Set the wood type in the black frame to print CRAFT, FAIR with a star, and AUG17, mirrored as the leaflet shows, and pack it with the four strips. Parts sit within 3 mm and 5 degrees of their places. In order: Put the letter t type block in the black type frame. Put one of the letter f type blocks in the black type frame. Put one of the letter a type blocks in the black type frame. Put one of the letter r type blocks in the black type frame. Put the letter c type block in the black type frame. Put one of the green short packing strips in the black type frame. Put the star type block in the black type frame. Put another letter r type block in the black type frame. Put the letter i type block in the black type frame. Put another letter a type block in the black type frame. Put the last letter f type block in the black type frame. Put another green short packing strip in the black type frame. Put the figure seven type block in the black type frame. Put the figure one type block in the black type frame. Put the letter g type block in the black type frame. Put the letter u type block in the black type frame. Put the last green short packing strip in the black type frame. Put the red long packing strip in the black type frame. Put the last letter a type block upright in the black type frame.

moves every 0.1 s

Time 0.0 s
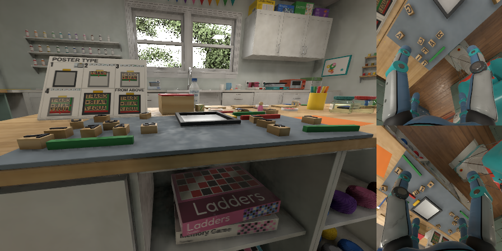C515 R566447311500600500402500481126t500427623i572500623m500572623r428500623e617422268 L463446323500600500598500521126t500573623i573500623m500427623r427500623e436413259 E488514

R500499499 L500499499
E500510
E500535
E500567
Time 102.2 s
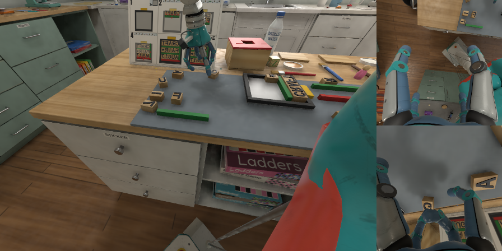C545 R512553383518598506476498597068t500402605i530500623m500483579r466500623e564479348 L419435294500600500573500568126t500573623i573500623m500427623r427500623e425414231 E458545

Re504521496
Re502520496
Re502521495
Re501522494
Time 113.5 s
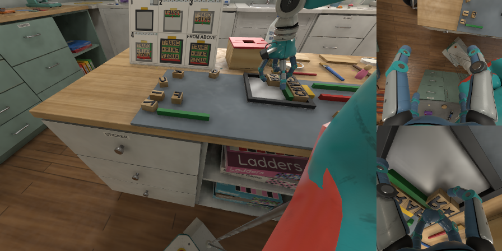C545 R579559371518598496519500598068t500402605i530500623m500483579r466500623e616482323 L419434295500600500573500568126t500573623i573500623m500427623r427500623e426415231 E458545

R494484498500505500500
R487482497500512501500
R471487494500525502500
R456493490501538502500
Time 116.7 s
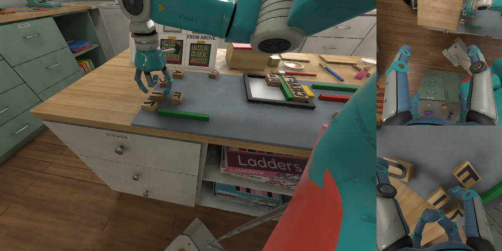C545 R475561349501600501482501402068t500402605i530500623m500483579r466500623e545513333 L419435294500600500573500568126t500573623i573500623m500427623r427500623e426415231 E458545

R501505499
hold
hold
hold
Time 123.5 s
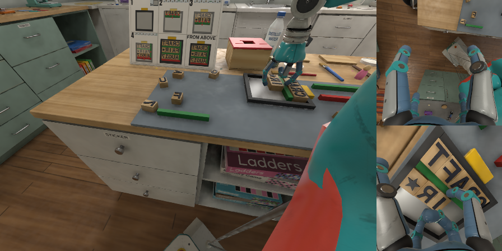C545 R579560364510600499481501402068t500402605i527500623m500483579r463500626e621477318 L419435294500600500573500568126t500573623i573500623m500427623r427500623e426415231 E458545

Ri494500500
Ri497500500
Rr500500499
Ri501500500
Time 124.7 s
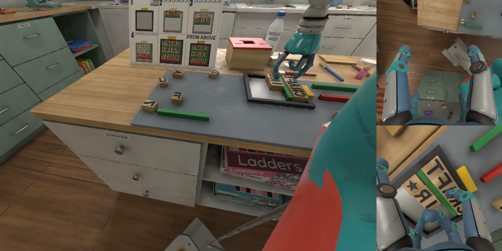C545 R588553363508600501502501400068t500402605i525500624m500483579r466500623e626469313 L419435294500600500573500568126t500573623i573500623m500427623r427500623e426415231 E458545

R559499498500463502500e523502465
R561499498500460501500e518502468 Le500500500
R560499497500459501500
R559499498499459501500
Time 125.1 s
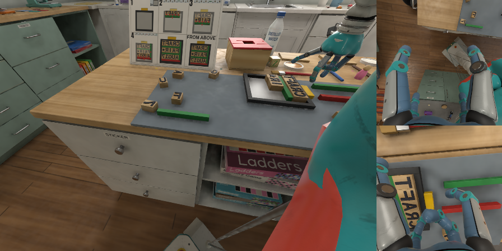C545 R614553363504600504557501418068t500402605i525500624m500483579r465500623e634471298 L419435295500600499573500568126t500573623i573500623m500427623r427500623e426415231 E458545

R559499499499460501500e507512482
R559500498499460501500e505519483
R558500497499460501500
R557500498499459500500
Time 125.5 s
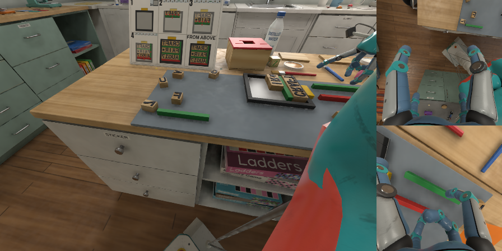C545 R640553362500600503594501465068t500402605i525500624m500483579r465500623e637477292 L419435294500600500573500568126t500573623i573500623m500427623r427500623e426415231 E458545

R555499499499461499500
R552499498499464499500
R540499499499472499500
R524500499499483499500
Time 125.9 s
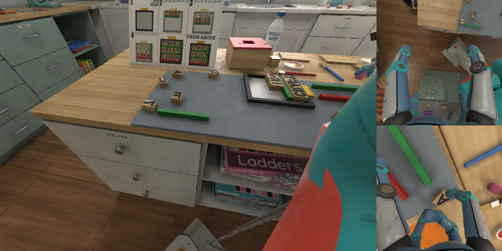C545 R662553362499600501599501516068t500402605i525500624m500483579r465500623e634481297 L419435294500600500573500568126t500573623i573500623m500427623r427500623e426414231 E458545

R511499499500492499500
R504499500500497499500
R501499500
hold
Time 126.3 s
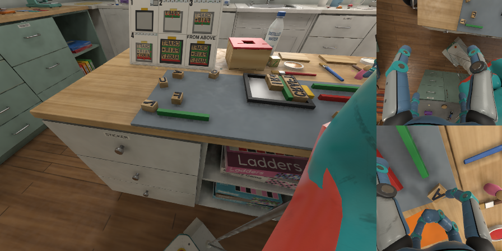C545 R664553362500600500597500523068t500402605i525500624m500483579r465500623e633481299 L419435294500600500573500568126t500573623i573500623m500427623r427500623e426414231 E458545

hold
hold
R500500499
R500502499
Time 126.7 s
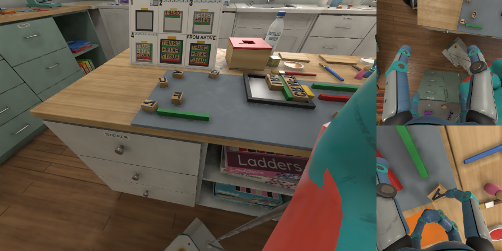C545 R664554362500600500597500523068t500402605i525500624m500483579r465500623e633481299 L419435294500600500573500568126t500573623i573500623m500427623r427500623e426414231 E458545

R499508499
R499512499
R500514499
R500513500
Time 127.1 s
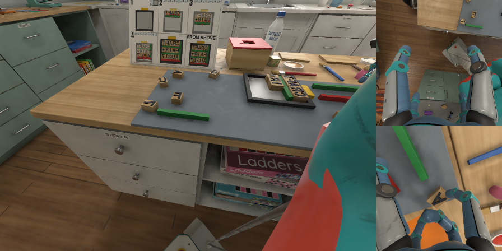C545 R664559361500600500597500523068t500402605i525500624m500483579r465500623e632484299 L419435294500600500573500568126t500573623i573500623m500427623r427500623e426414231 E458545

R500509500
R500504499
R500501499
hold
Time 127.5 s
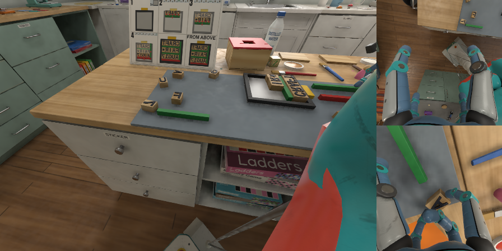C545 R664562361500600500597500523068t500402605i525500624m500483579r465500623e631486300 L419435294500600500573500568126t500573623i573500623m500427623r427500623e426414231 E458545

hold
Ri492500500r508500500
Rr512500500
hold
Ri494500499r510500500
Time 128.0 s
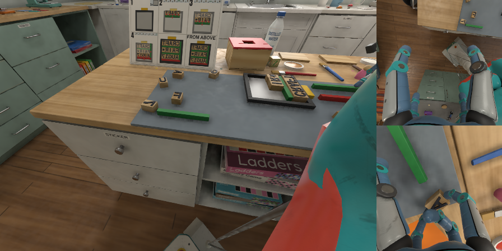C545 R664561361500600500597500523068t500402605i521500625m500483579r471500624e631486300 L419435294500600500573500568126t500573623i573500623m500427623r427500623e426414231 E458545

Ri490500497r514500498
Ri486500495
Ri483500493r514500497
Ri481500491
Ri481500491
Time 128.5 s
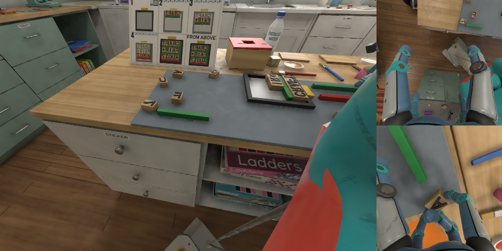C545 R664561361500600500597500523068t500402605i519500624m500483579r470500626e631486300 L419435294500600500573500568126t500573623i573500623m500427623r427500623e426414231 E458545

hold
hold
R500496500
R500490500
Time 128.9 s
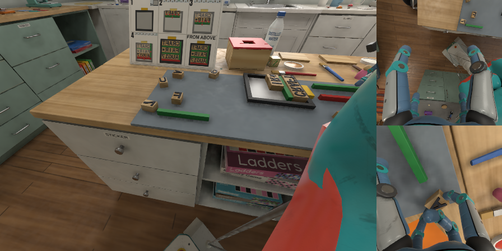C545 R664560361500600500597500523068t500402605i518500624m500483579r469500626e632486300 L419435295500600500573500568126t500573623i573500623m500427623r427500623e426414231 E458545

R501482500
R500476499
R493480499500498500500
R484489498499494500500
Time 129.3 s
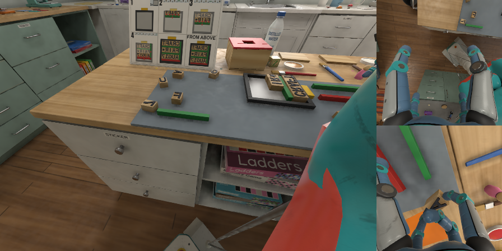C545 R662552361500600500597500525068t500402605i518500624m500483579r469500626e634480298 L419435294500600500573500568126t500573623i573500623m500427623r427500623e426414231 E458545

R469495498499488500500e507493489
R455498498498483500500e506493488 Le500500500
R448499497498481499500
R445498497498480499500
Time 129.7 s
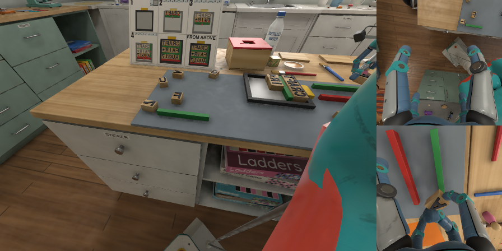C545 R642552360502600497587499549068t500402605i518500624m500483579r469500626e636476293 L419435294500600500573500568126t500573623i573500623m500427623r427500623e426414231 E458545

R443499496498479499500e500501501
R443499497498479499500e498507504
R444498497498479499500
R444498497498479499500
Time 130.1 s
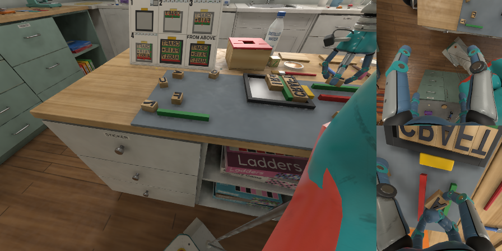C545 R616552359506600495566499575068t500402605i518500624m500483579r469500626e636475295 L419435294500600500573500568126t500573623i573500623m500427623r427500623e426414231 E458545

R443498497498479498500
R443499497498479498500
R444499497499479499500
R445499497499480499500
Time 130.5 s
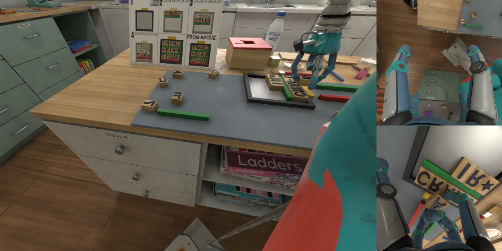C545 R591552357511599496539500592068t500402605i518500624m500483579r469500626e630472306 L419435294500600500573500568126t500573623i573500623m500427623r427500623e426414231 E458545

R449499497499482498500
R457499498499484498500e481504525
R472500498500489500500
R485500498500494501500
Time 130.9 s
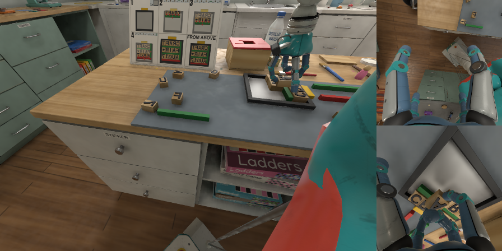C545 R576553356514599498520500598068t500402605i518500624m500483579r469500626e623473317 L419435294500600500573500568126t500573623i573500623m500427623r427500623e426414231 E458545

hold
R499499500
hold
hold
hold
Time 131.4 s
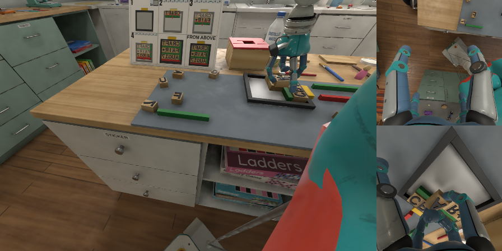C545 R575553356513599498518500598068t500402605i518500624m500483579r469500626e622474317 L419435294500600500573500568126t500573623i573500623m500427623r427500623e426414231 E458545

R499499500499500498500
R498500500498500495500
R498503500499500495500
R498506500499500497500
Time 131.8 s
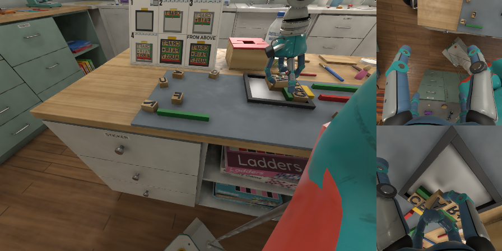C545 R574554356519598496519500598068t500402605i518500624m500483579r469500626e620476320 L419435295500600500573500568126t500573623i573500623m500427623r427500623e426414231 E458545

R499510500499500498500
R501513500
R502512500
R503508499
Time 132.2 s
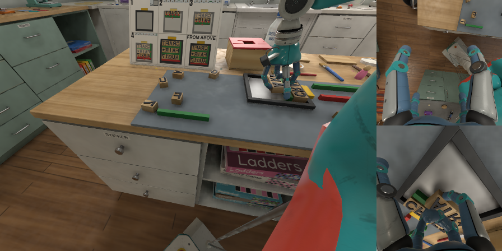C545 R574559357521598495519501598068t500402605i518500624m500483579r469500626e619481320 L419435295500600500573500568126t500573623i573500623m500427623r427500623e426414231 E458545

R503503499
R501501500
R500500501
R501499502
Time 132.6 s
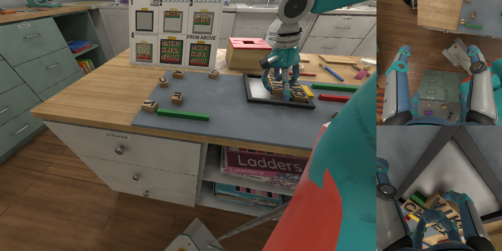C545 R575560355521598495520501598068t500402605i518500624m500483579r469500626e618482318 L418434294500600500574500567126t500573623i573500623m500427623r427500623e425414231 E458545

hold
hold
Ri510500500r495500500
Ri509500499r489500500
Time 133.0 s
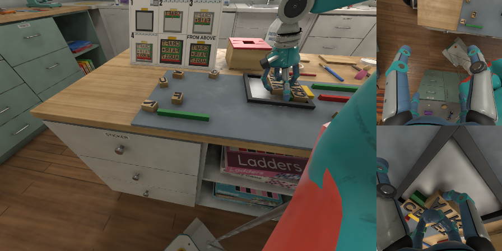C545 R575560355521598495520501598068t500402605i520500624m500483579r468500626e618481318 L418434294500600500574500567126t500573623i573500623m500427623r427500623e425414231 E458545

Ri509500498r485500499
R500499500i511500499r492500500
Ri506500501r499500499
Ri503500501r503500499
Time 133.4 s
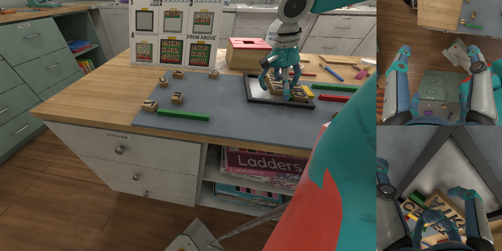C545 R575560357521598495519501598068t500402605i531500623m500483579r460500626e619482320 L419435294500600500573500568126t500573623i573500623m500427623r427500623e426414231 E458545

Rr507500498
Rr504500499
Rr501500499
Rr498500499
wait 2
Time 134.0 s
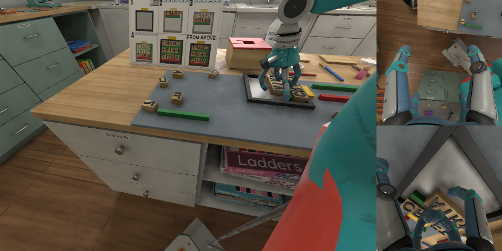C545 R575560357521598495519501598068t500402605i530500623m500483579r463500624e619482320 L419435294500600500573500568126t500573623i573500623m500427623r427500623e426414231 E458545

R500494499
R499488499r499500500
R494483499501503501500
R486481498501508501500
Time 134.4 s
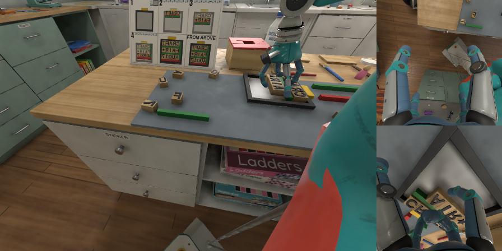C545 R573556357520598495520500598068t500402605i530500623m500483579r462500623e619479320 L419435294500600500573500568126t500573623i573500623m500427623r427500623e426414231 E458545

R470486495500517502500
R453493493501525503500
R445497492502530503500
R441498492502532503500e469540514
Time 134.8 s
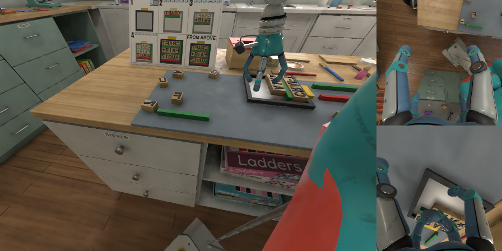C545 R555553354514599492553500585068t500402605i530500623m500483579r462500623e611489326 L419435295500600500573500568126t500573623i573500623m500427623r427500623e426414231 E458545

R440498491503533503500e464540513
R440498490503533503500
R439498490504533503500
R440499490504534502500e456518514
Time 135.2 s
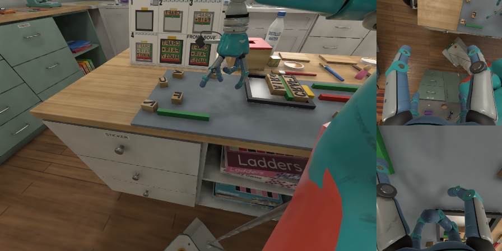C545 R528552350505600492587500549068t500402605i530500623m500483579r462500623e594504331 L419435294500600500573500568126t500573623i573500623m500427623r427500623e426414231 E458545

R440499490504534502500e454511514
R441498491504533501500e452509512
R444498491504531500500e450509508
R451499492504527500500e455503507
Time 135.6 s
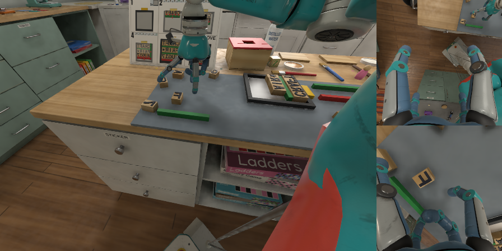C545 R501553346501600497600499501068t500402605i530500623m500483579r462500623e572509336 L419435294500600500573500568126t500573623i573500623m500427623r427500623e426414231 E458545

R467499494503518500500e470499505
R484498497502510500500
R494498498
R499498499500501501500
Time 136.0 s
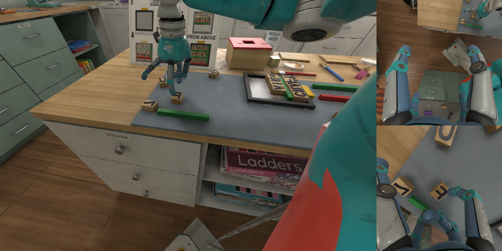C545 R492553345501600500599499483068t500402605i530500623m500483579r462500623e562508337 L419435294500600500573500568126t500573623i573500623m500427623r427500623e426414231 E458545

hold
R501499499
hold
hold
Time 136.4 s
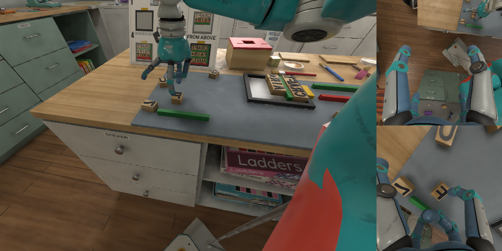C545 R492553345500600500598500483068t500402605i530500623m500483579r462500623e563509337 L419435294500600500573500568126t500573623i573500623m500427623r427500623e426414231 E458545

R501500500
R501503501
R502509502
R501514501
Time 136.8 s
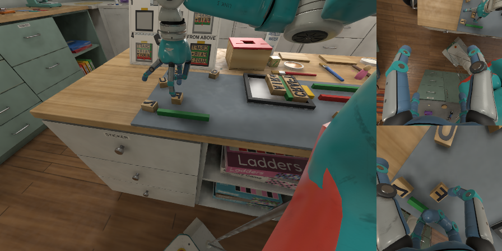C545 R492555345500600500599500483068t500402605i530500623m500483579r462500623e563509337 L419435294500600500573500568126t500573623i573500623m500427623r427500623e426414231 E458545

R501516500
R501515500
R501510500
R500504500
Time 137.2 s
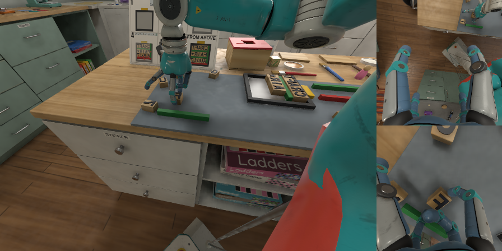C545 R492562346500600500599500483068t500402605i530500623m500483579r462500623e564511336 L419435294500600500573500568126t500573623i573500623m500427623r427500623e426414231 E458545

R500501499
hold
hold
hold
Ri490500500r512500501
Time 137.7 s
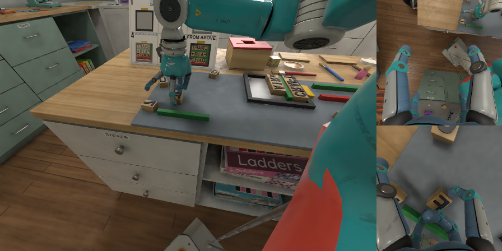C545 R492562346500600500599500483068t500402605i530500623m500483579r462500623e563512335 L419435294500600500573500568126t500573623i573500623m500427623r427500623e426414231 E458545

hold
Rr513500500
Rr511500499
Ri495500499r514500497
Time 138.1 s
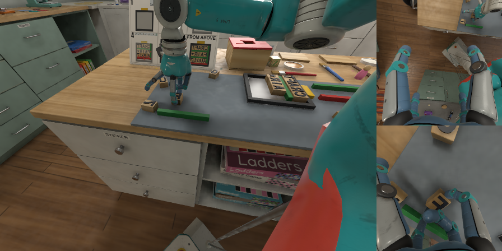C545 R492562345500600500599500483068t500402605i523500624m500483579r473500625e563512335 L419435294500600500573500568126t500573623i573500623m500427623r427500623e426414231 E458545

Ri492500498r515500496
Ri488500497
Ri485500495
Ri482500493
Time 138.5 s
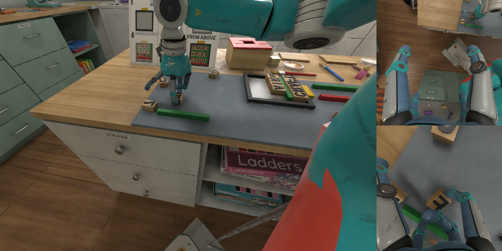C545 R492562346500600500599500483068t500402605i523500625m500483579r474500625e563512336 L419435294500600500573500568126t500573623i573500623m500427623r427500623e426414231 E458545

Ri481500492
hold
hold
R500494499
R501488499
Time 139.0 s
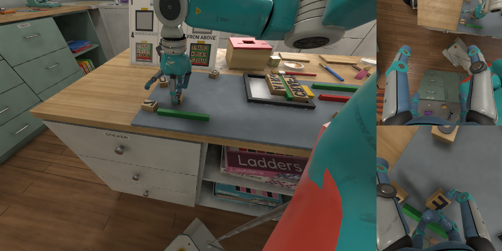C545 R492561345500600500599500483068t500402605i522500624m500483579r473500625e563511336 L419435294500600500573500568126t500573623i573500623m500427623r427500623e426414231 E458545

R501480500
R502475500501501500500
R510481500501506500500
R521491500501512499500
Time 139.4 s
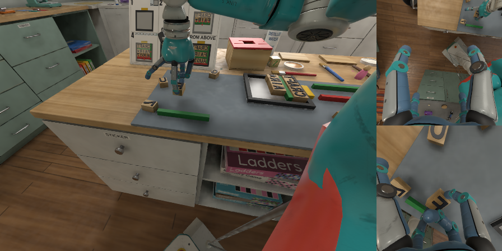C545 R495553346500600501597500476068t500402605i521500624m500483579r473500626e565508337 L419435294500600500573500568126t500573623i573500623m500427623r427500623e426414231 E458545

R537496500501520499500
R550498501502527499500e548494493
R558499501502531499500e554485492
R559499501502532498500
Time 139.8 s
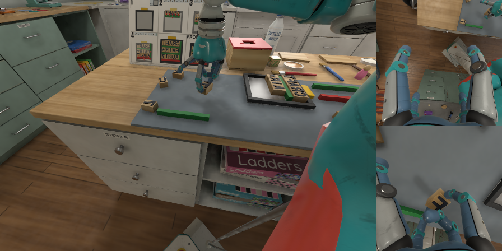C545 R517552347502600504579500439068t500402605i521500624m500483579r473500626e584505335 L419435294500600500573500568126t500573623i573500623m500427623r427500623e426414231 E458545

R559499501502532498500
R559499500502533498500
R559499501502533497500
R559499501501533497500
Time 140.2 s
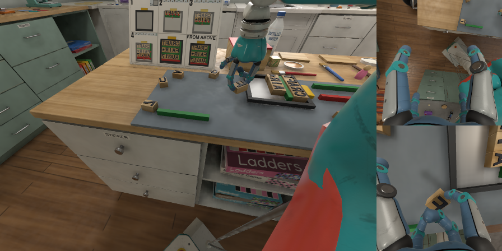C545 R544552347508600504540501408068t500402605i521500624m500483579r473500626e607496327 L419435294500600500573500568126t500573623i573500623m500427623r427500623e426414231 E458545

R559499501501532497500e539475474
R559499501500532496500e534477473
R555499501500530496500
R547499501500526497500
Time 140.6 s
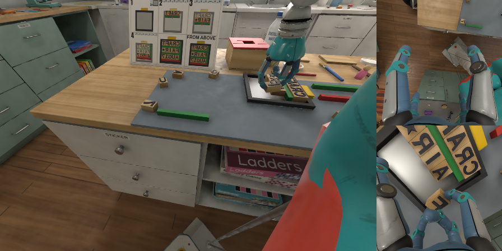C545 R568552348513599500494501400068t500402605i521500624m500483579r473500626e622485315 L419435294500600499573500568126t500573623i573500623m500427623r427500623e426414231 E458545

R532499501500517498500
R517499500500509499500
R507499500
hold
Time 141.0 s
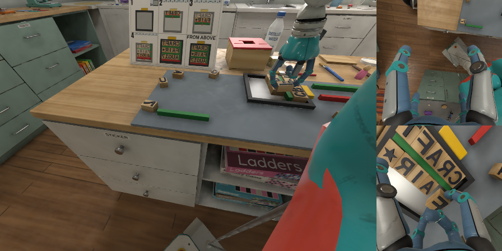C545 R575552348514599499481501402068t500402605i521500624m500483579r473500626e626483310 L419435294500600500573500568126t500573623i573500623m500427623r427500623e426414231 E458545

hold
hold
hold
R500499499
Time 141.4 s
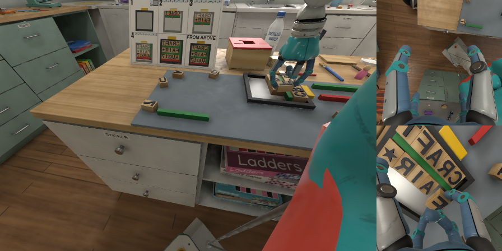C545 R575552348514599499482501402068t500402605i521500624m500483579r473500626e626483310 L419435294500600500573500568126t500573623i573500623m500427623r427500623e426414231 E458545

R499501499500501501500
R499504500
R500508500501500501500
R501511500
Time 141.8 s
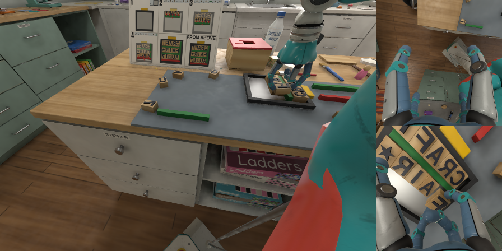C545 R575556348513599499481502402068t500402605i521500624m500483579r473500626e626484310 L419435294500600500573500568126t500573623i573500623m500427623r427500623e426414231 E458545

R502512499
R502509499
R502506499
R502503500
